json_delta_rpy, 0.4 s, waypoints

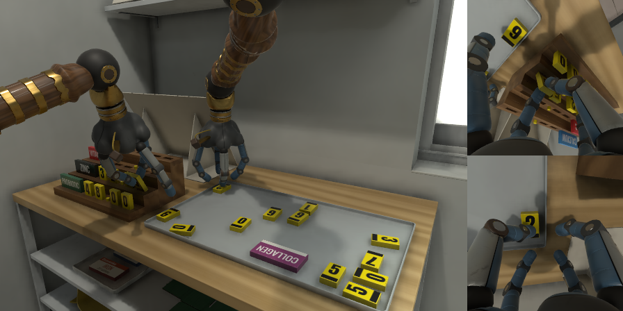R 843 -38 39, 15 9 -99, 86 48 17, 55, tips 0 -36 178, 39 0 179, 0 38 179, -38 0 179. L 624 106 99, 37 6 -93, -91 25 -34, 7, tips 0 14 180, 115 0 177, 0 -13 178, -115 0 177. Base. Camera -33 -386 377, 91 32 -28, 32 -95 -2

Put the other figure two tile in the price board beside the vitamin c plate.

{"right": {"position": {"x": -10.1, "y": -10.7, "z": -3.9}, "rotation": {"roll": 0.2, "pitch": -0.3, "yaw": 0.0}, "grip": 0.31, "thumb": {"thumb_x": 0.0, "thumb_y": -6.4, "thumb_z": 2.4}, "index": {"index_x": 0.0, "index_y": 0.0, "index_z": -0.1}, "middle": {"middle_x": 0.0, "middle_y": 0.1, "middle_z": 0.0}, "ring": {"ring_x": -0.1, "ring_y": 0.0, "ring_z": 0.0}}, "left": {"position": {"x": -0.9, "y": -2.7, "z": -0.6}, "rotation": {"roll": 2.0, "pitch": 2.0, "yaw": 0.6}, "grip": 0.00, "thumb": {"thumb_x": 0.0, "thumb_y": -6.9, "thumb_z": -3.9}, "index": {"index_x": 0.1, "index_y": 0.0, "index_z": -0.1}, "middle": {"middle_x": 0.0, "middle_y": 9.1, "middle_z": -5.0}, "ring": {"ring_x": -0.1, "ring_y": 0.0, "ring_z": -0.1}}, "base": {"forward": 0.1, "left": 0.0, "turn_left": 0.0}}
